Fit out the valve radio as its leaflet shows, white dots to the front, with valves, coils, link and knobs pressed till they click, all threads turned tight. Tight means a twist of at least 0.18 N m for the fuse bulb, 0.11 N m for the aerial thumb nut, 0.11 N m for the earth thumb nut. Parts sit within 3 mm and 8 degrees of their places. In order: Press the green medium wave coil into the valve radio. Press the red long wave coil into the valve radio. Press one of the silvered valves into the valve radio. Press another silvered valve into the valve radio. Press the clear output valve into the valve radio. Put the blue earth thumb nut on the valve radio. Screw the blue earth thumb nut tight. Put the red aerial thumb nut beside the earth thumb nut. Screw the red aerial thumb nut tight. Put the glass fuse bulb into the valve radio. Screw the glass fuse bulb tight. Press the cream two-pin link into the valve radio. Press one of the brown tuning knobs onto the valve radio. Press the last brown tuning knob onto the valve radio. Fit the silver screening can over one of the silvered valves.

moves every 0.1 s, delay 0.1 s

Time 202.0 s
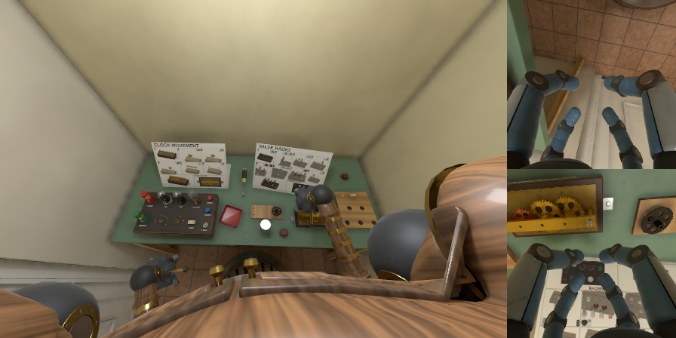C557 R569717338503596529436480574040t500470678i530500679m500530679r470500679e594665219 L398740260482598512578522442059t500540679i539500679m500461679r461500679e458649162

R502499498500500499500e500499498
hold
hold
hold
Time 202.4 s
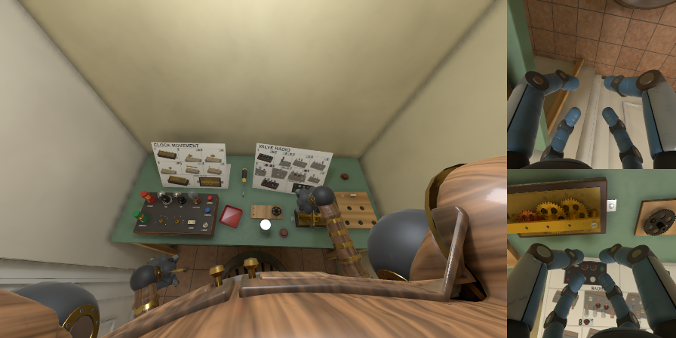C557 R570717337504595529435480574040t500470678i530500679m500530679r470500679e595664218 L398741260482598512578522442059t500540679i539500679m500461679r461500679e458649162

hold
hold
R499500500
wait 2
R525501504499499497500
R551502507499498495500
R561501509498498495500
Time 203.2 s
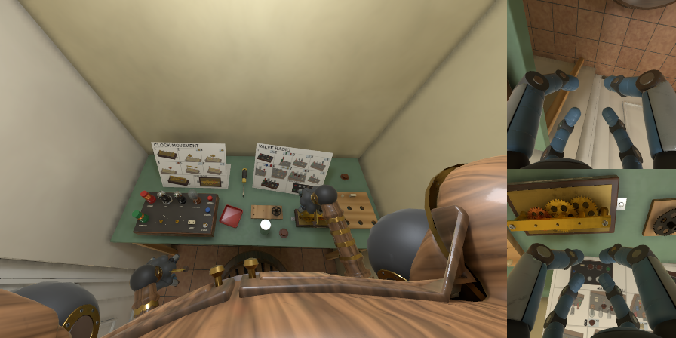C557 R578717339507596529434483573040t500470678i530500679m500530679r470500679e595664218 L398741260482598512578522442059t500540679i539500679m500461679r461500679e458649162

R562501509497498495500e506502510
R560501512495498497500e504506521
R558500515492498499500e499511533
R547499515492499501500
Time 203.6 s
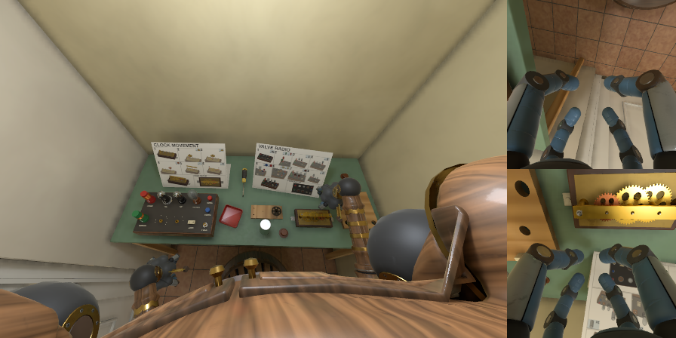C557 R604718343510597523431490572040t500470678i530500679m500530679r470500679e597665223 L398740260482598512578522442059t500540679i539500679m500461679r461500679e458649162

R535499514493499502500
R530499514493499502500
R528500514494499502500
R522501512495500501500e487508537
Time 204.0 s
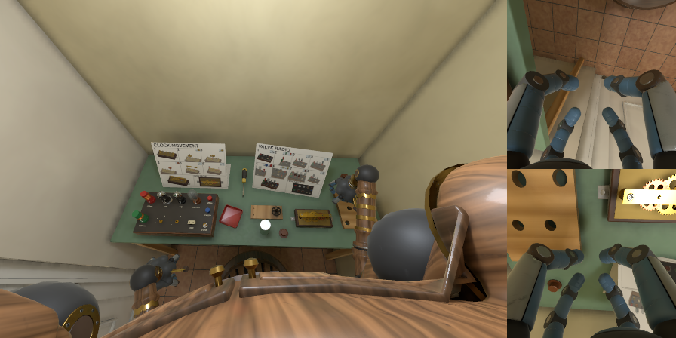C557 R621718349505599511429495571040t500470678i530500679m500530679r470500679e593671240 L398741260482598512578522442059t500540679i539500679m500461679r461500679e458649162

R517502510496500500500e493505529
R515503509497499500500e512498518
R516503510497499500500e530490510
R517502510497500501500e538486508
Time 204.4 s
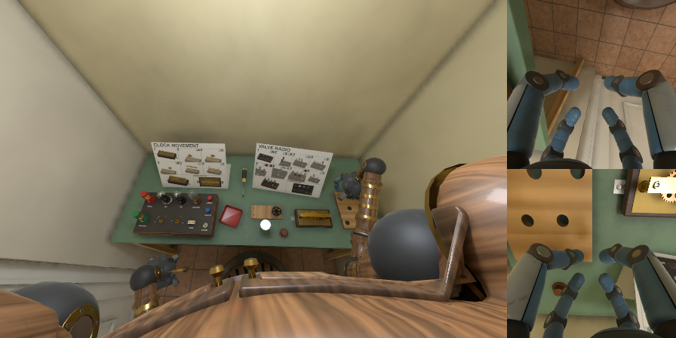C557 R629719353502600505429498570040t500470678i530500679m500530679r470500679e593672253 L398740259482598512578522442059t500540679i539500679m500461679r461500679e458649161

R518505510497500501500e536486509
R518515511498499501500e527489510
R515521510499499501500
R507516505
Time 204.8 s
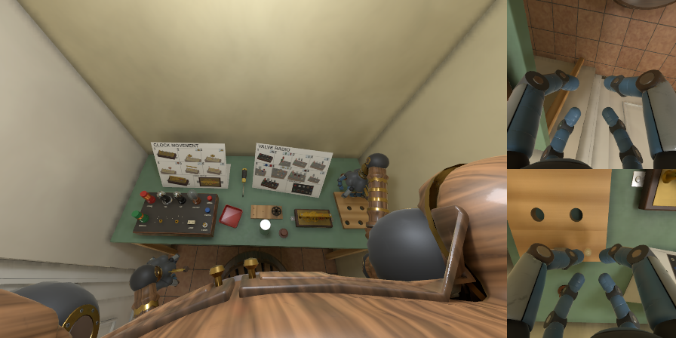C557 R636724358500600499428500569040t500470678i530500679m500530679r470500679e608666258 L398740260482598512578522442059t500540679i539500679m500461679r461500679e457649162

R501508500
hold
R499500499
hold
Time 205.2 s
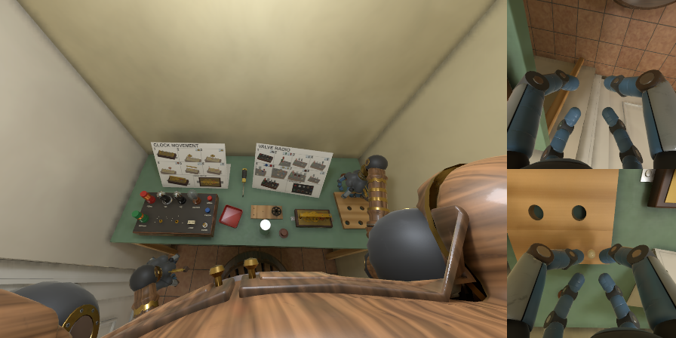C557 R638728359500600500428500569040t500470678i530500679m500530679r470500679e609665259 L398740260482598512578522442059t500540679i539500679m500461679r461500679e458649162

hold
R500511498
R499522497
R499522498
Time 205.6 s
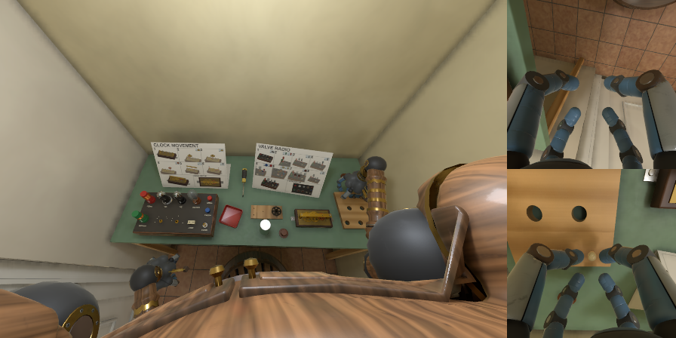C557 R638732358500600500428500569040t500470678i530500679m500530679r470500679e609665259 L398740260482598512578522442059t500540679i539500679m500461679r461500679e458649161

R499516499
R499510499
R499506499
R499502499
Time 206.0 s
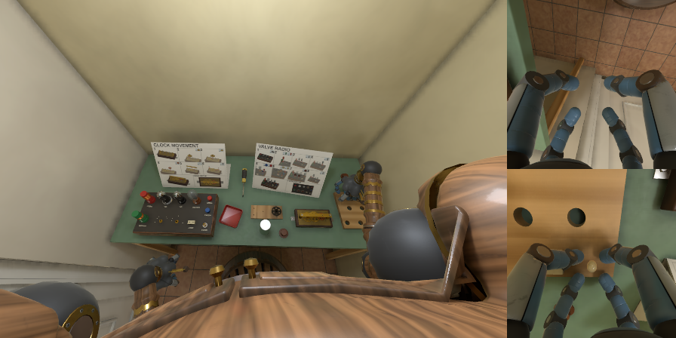C557 R638739358500600500428500569040t500470678i530500679m500530679r470500679e608666259 L398740259482598512578522442059t500540679i539500679m500461679r461500679e458649161

R499500500
Re496501501
hold
hold
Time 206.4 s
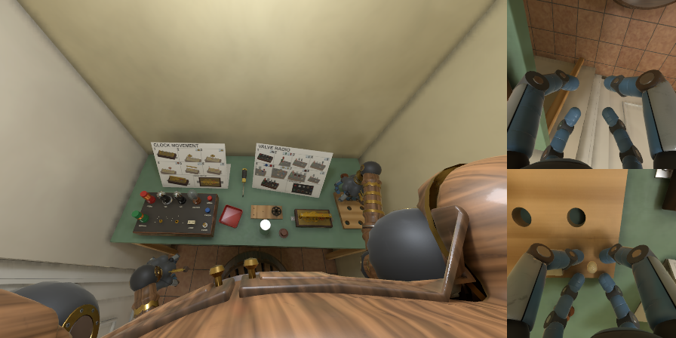C557 R638739358500600500428500569040t500470678i530500679m500530679r470500679e607667259 L398740260482598512578522442059t500540679i539500679m500461679r461500679e458649162

R499499499
hold
R499498499
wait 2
R499499499
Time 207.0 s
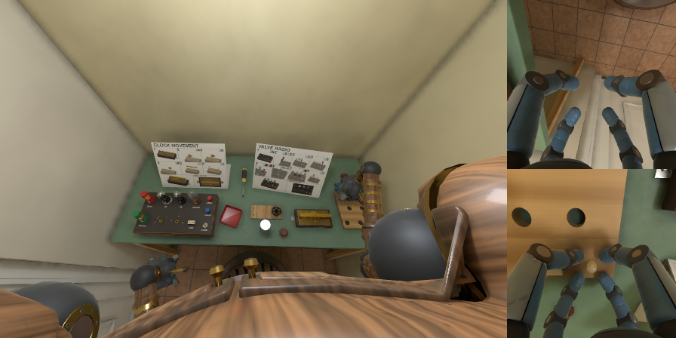C557 R638739358500600500428500569040t500470678i530500679m500530679r470500679e606667259 L398740260482598512578522442059t500540679i539500679m500461679r461500679e458649162

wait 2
Rt500504500i495500500m500495500r506500500
hold
Rt500504501i494500500r506500500
Rt500504501i494500500m500495500r506500500
Rt500505500i494500499m500495500r506500499
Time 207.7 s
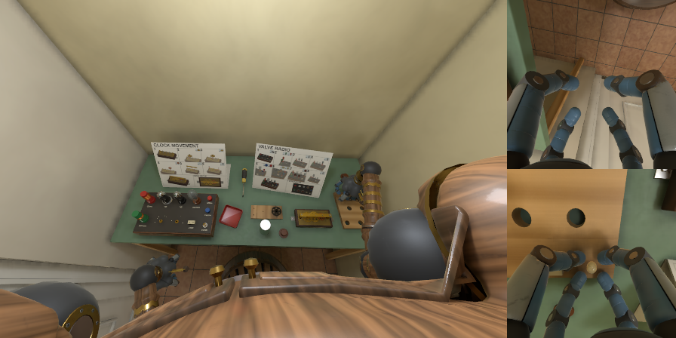C557 R638739358500600500428500569032t500474679i525500679m500526679r476500679e606667259 L398740260482598512578522442059t500540679i539500679m500461679r461500679e458649162

Rt500506499i494500499m500495500r506500499
Rt500506500i494500500m500495500r506500500
Rt500505500m500495500r505500500
Rt500505500i495500500m500495500r505500500
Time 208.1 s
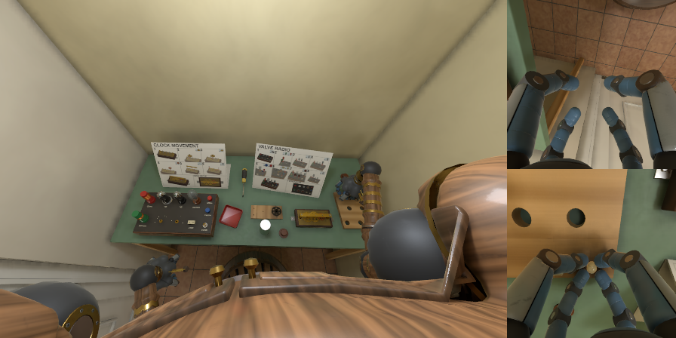C557 R638739358500600500428500569020t500481679i519500679m500521679r482500679e606667259 L398740260482598512578522442059t500540679i539500679m500461679r461500679e458649162

Rt500505500i494500500m500494500r506500500
Rt500505500i499500499m500494500r501500499
R499499499t500503498i493500496m500494497r507500496
Rt500509494i484500490m500485491r516500490
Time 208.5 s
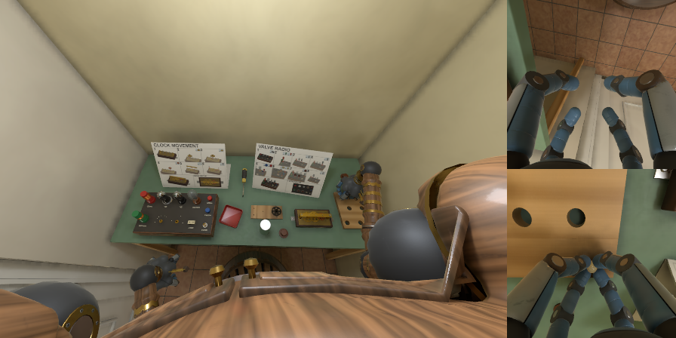C557 R638739358500600500428500569012t500485680i516500681m500517680r485500681e607667259 L398740260482598512578522442059t500540679i539500679m500461679r461500679e458649162

Rt500515490i476500485m500478484r524500485
R499495499t500515490i476500484m500477484r525500484
R499487499i476500485
R495473498501497499500m499478486r524500485
